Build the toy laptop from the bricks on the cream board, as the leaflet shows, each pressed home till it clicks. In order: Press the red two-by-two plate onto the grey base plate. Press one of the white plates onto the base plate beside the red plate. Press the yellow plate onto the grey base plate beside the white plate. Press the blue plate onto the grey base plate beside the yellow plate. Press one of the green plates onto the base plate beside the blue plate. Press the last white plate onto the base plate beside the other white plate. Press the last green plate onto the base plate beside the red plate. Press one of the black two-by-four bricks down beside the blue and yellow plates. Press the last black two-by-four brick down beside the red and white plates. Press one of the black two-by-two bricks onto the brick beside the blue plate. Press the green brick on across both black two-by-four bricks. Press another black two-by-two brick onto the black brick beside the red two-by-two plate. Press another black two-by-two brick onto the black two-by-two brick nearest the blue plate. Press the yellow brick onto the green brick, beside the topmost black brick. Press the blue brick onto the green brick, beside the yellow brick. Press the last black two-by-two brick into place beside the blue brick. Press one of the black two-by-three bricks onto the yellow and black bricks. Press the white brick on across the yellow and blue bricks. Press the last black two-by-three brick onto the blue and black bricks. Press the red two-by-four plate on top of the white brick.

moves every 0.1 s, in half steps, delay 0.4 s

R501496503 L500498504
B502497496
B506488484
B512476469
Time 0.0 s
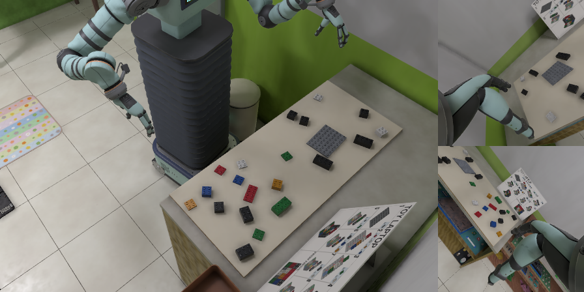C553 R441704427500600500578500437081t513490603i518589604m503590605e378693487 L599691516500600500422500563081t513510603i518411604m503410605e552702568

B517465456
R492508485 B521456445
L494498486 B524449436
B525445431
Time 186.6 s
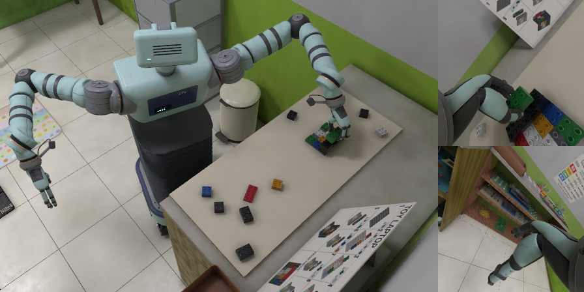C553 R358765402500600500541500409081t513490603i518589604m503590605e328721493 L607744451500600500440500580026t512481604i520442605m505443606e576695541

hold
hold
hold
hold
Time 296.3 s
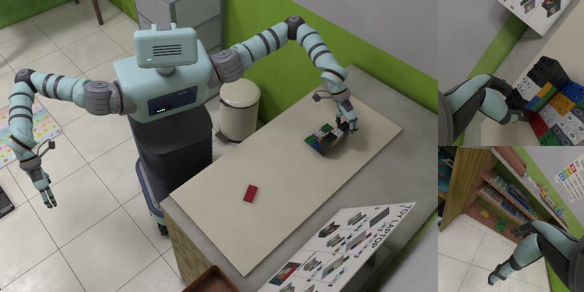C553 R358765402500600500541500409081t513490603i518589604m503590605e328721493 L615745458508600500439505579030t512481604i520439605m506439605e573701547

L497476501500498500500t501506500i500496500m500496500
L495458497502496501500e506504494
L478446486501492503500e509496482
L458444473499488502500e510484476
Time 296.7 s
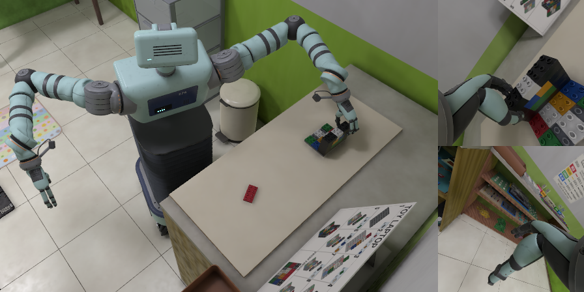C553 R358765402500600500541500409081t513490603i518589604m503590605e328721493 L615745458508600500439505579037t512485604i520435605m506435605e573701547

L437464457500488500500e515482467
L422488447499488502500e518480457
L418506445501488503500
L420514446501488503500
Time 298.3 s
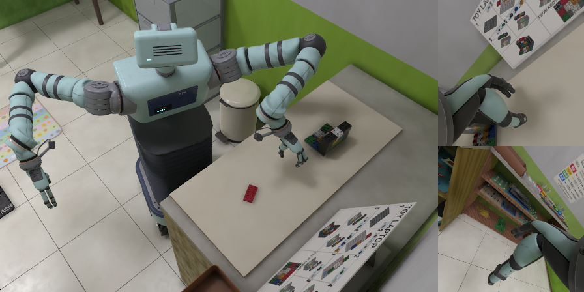C553 R358765402500600500541500409081t513490603i518589604m503590605e328720493 L560743420503600501416502554046t513490604i520431605m506431605e580685497

L431514455499488502500
L443512463498488504500
L458512473498492504500
L473510483497496501500
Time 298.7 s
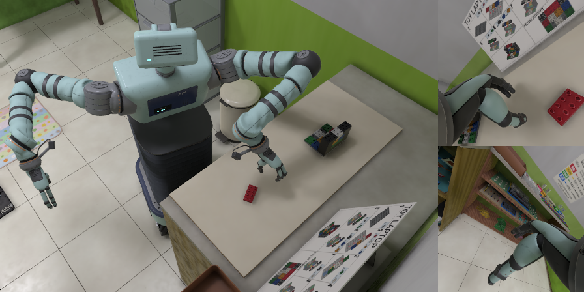C553 R358765402500600500541500409081t513490603i518589604m503590605e328721493 L542747408502600501410501545046t513490604i520431605m506431605e571684473

L488504493
hold
L501498503
hold
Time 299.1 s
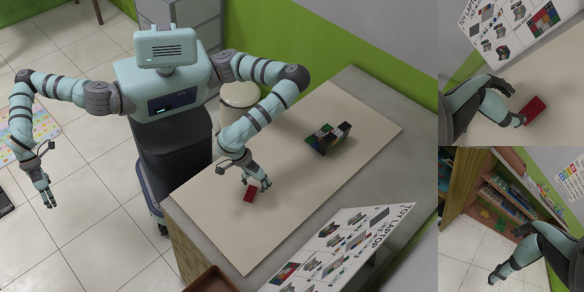C553 R358765402500600500541500409081t513490603i518589604m503590605e328721493 L530750400500600501407500538046t513490604i520431605m506431605e561685459

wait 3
L503498504
hold
hold
L501496503
hold
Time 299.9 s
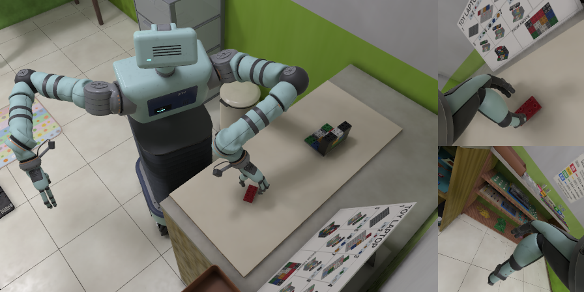C553 R358765402500600500541500409081t513490603i518589604m503590605e328721493 L529751399500600500407500537046t513490604i520431605m506431605e560686457

Lt500501501i500499501m499500500
Lt500505501i498494501m499508498
Lt500512501i496487500m498524484
Lt500517499i495483498m499530468
Lt500515499i495486498m501522465
hold
Lt500504499
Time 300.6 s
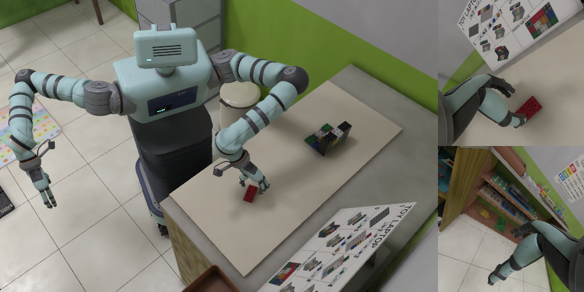C553 R358765402500600500541500409081t513490603i518589604m503590605e328721493 L529750399500600500407500537048t513492604i520429606m505433605e560686457

Li499500500m500501495
Lm500500496
L501496503t500494501i499505501
L501494503t500490499i499510499
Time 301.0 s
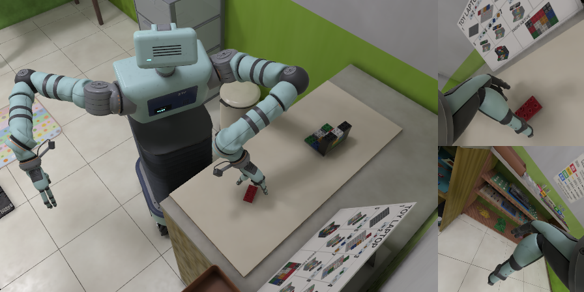C553 R358765402500600500541500409081t513490603i518589604m503590605e328721493 L529750399500600500407500537060t513509604i514411604m505463568e560686457

L501504503t500488494i500511495
L501524503t500487488i500512488
L501532503t500489488i500511488
L501528503t500493496i500504498
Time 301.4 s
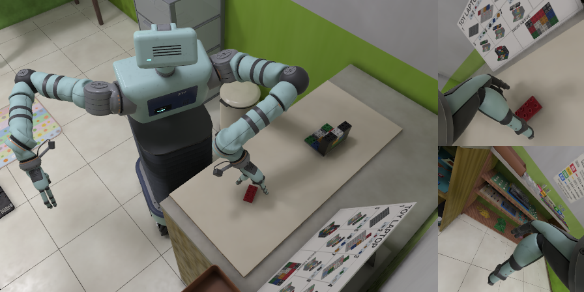C553 R358765402500600500541500409081t513490603i518589604m503590605e328721493 L529750399500600500407500537059t513509604i513412604m505463563e560686457

L501518503t500491498i501508498m500500498
L501506503t500498498i500502498m500500499
Lt500497499i501503499
Lt501488496i502512494m500500498
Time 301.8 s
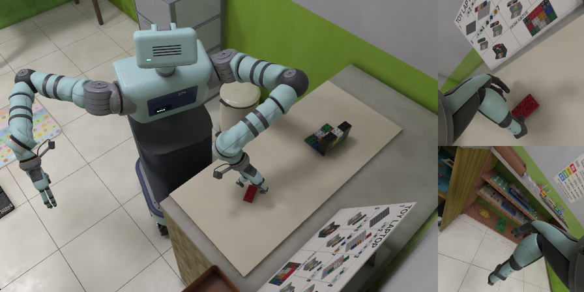C553 R358765402500600500541500409081t513490603i518589604m503590605e328721493 L529755399500600500407500537034t513492594i513430594m505463563e560688456

Lt500501499i500499499m500500501
L501502503t500503499i499497499
L502508505i499493501
L502512505
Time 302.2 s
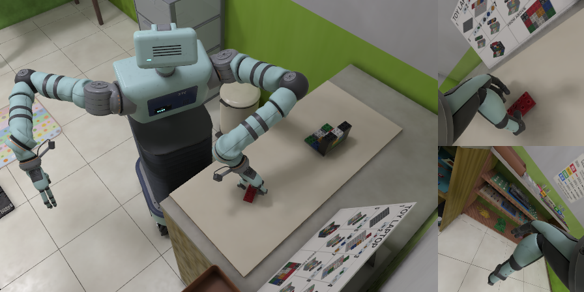C553 R358765402500600500541500409081t513490603i518589604m503590605e328721493 L529758399500600500407500537025t513487592i513435593m505463561e560690455

L500514504
L500516504
L500516504
L500514504
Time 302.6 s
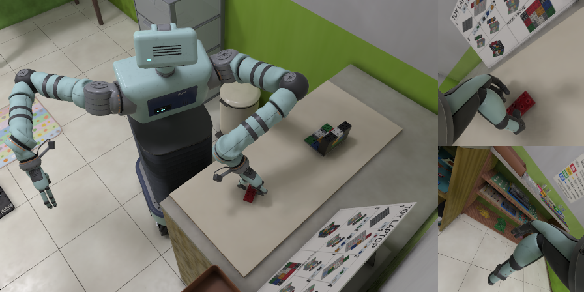C553 R358765402500600500541500409081t513490603i518589604m503590605e328721493 L529759399500600500407500537025t513486591i513435591m505463562e560690455

L501508503
L501504503
L501502503
L501502503
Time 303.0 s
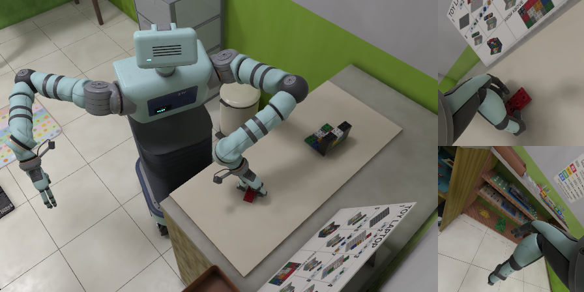C553 R358765402500600500541500409081t513490603i518589604m503590605e328721493 L529763400500600500407500537026t513487591i513434591m505463562e560692454

Lt500498500i500503501
Lt501495500i501505501
hold
Li501505500
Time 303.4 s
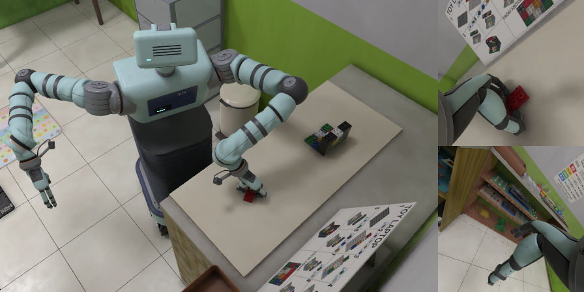C553 R358765402500600500541500409081t513490603i518589604m503590605e328721493 L529764400500600500407500537026t513487590i513434591m505463562e560693454

Lt500499500i500505500
hold
Lt500499500i500504501
Lt500501500i500501500
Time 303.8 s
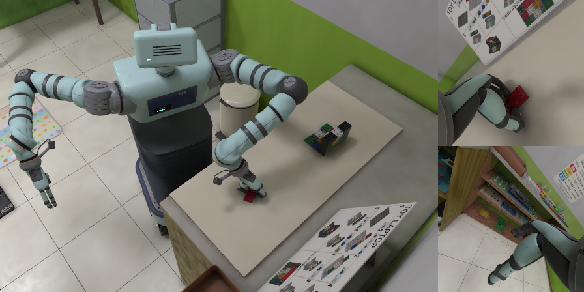C553 R358765402500600500541500409081t513490603i518589604m503590605e328721493 L529764400500600500407500537020t514483590i514437591m505463562e560693454

Li500501500m500500498
Lt500499500i500503500m500500497
Lt500498500
Lm500500497
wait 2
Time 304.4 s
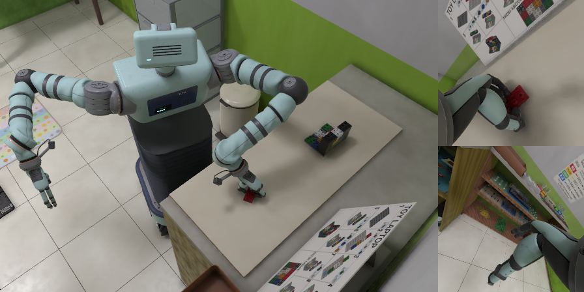C553 R358765402500600500541500409081t513490603i518589604m503590605e328721493 L529764400500600500407500537018t514483590i514440590m505463561e560694454

L501496503
L501490503
L501484503t500498500m500500499
L501480503
L501480503t500497499i500503499m500500499
L501480503
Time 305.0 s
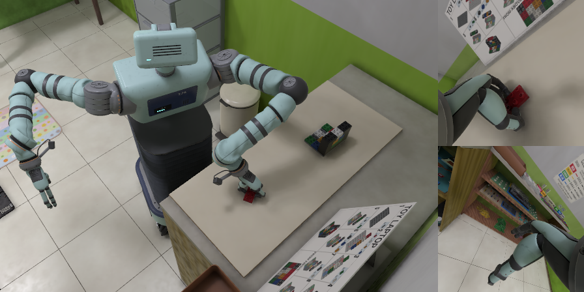C553 R358765402500600500541500409081t513490603i518589604m503590605e328721493 L529764400500600500407500537017t514482590i514441591m505463558e560693454

L501478503
L502480501
L502488501
L501494503
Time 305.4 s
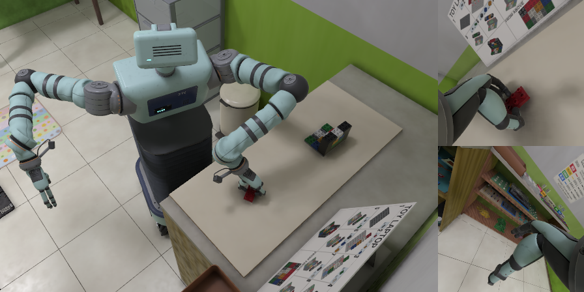C553 R358765402500600500541500409081t513490603i518589604m503590605e328721493 L529761400500600500407500537017t514481591i514441592m505463557e560691455

hold
hold
L511488508500502500500
L527476514500504500500
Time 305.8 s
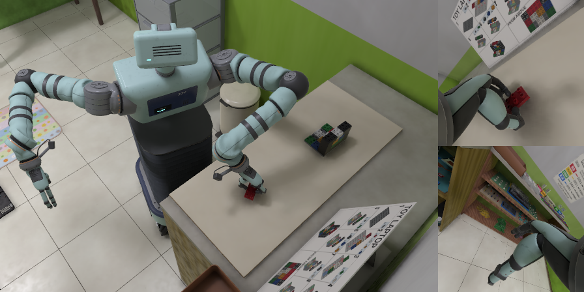C553 R358765402500600500541500409081t513490603i518589604m503590605e328721493 L529758400500600500407500537016t514481590i514441592m505463557e560689455

L548472525498508499500
L567472535497512496500
L581472543497514496500
L587472546496514498500
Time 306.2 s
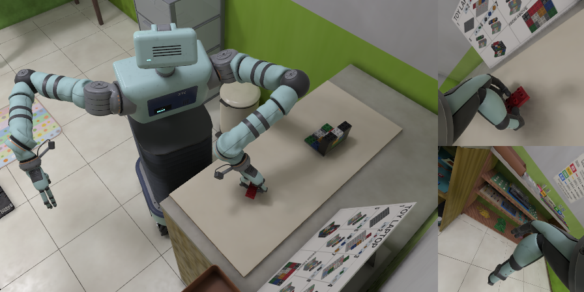C553 R358765402500600500541500409081t513490603i518589604m503590605e328721493 L531756401500600500408500538016t514481590i514441592m505463557e561689457

L588474548496514498500
L586474552496514495500
L585474554496514495500
L585474554497512496500
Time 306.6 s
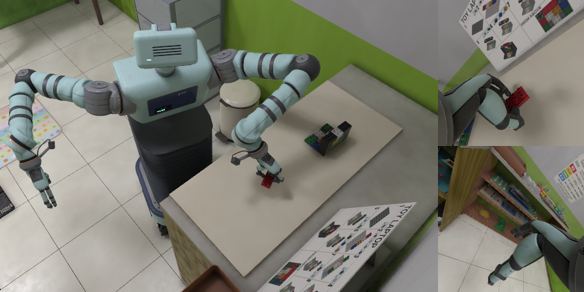C553 R358765402500600500541500409081t513490603i518589604m503590605e328721493 L544751407502600498411502545016t514481590i514441592m505463557e571686471

L586474556496512498500
L583474557496514498500
L579474560496514498500
L579474560496514498500
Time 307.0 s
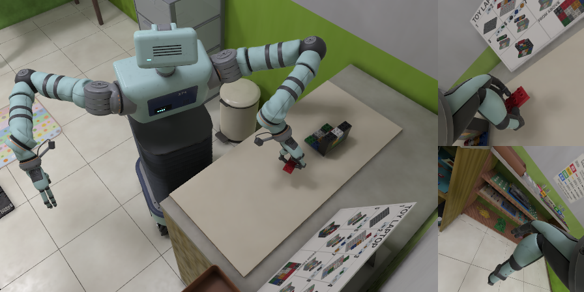C553 R358765402500600500541500409081t513490603i518589604m503590605e328721493 L565745419504600494417506556016t514481590i514441592m505463557e580687496

L580474563496514495500
L579474564496512495500
L574478562496512498500
L568486559496514498500e476526562
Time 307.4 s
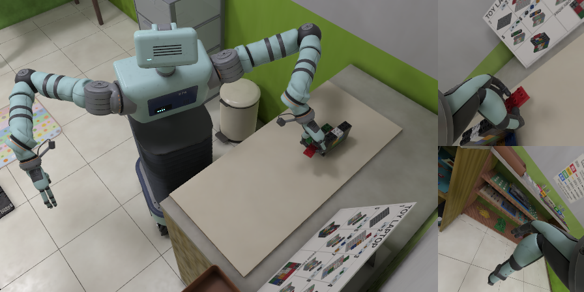C553 R358765402500600500541500409081t513490603i518589604m503590605e328721493 L583740432504600491424509564016t514481590i514441592m505463557e581692521

L555500550496514498500
L541512538496512498500
L524520524496508498500
L508520511498506499500
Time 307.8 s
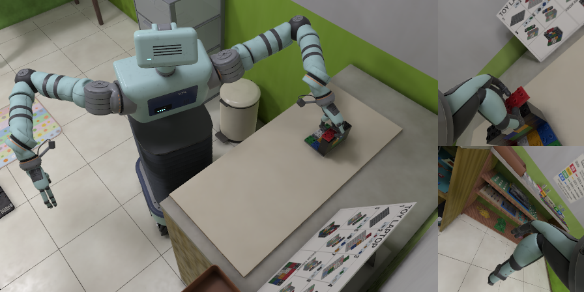C553 R358765402500600500541500409081t513490603i518589604m503590605e328721493 L600735445505599488431512571016t514481590i514441592m505463557e576697540

L500512504
hold
hold
Li501504499
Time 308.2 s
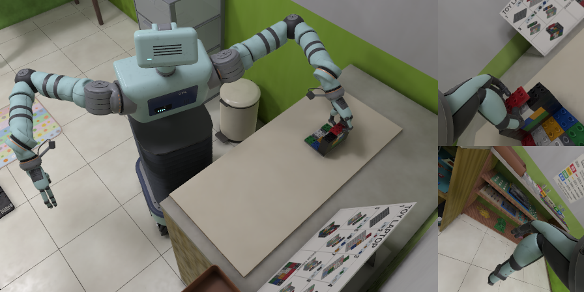C553 R358765402500600500541500409081t513490603i518589604m503590605e328721493 L608739452505599484437515576016t514481590i514441592m505463557e573701548

hold
hold
L498496499
hold
hold
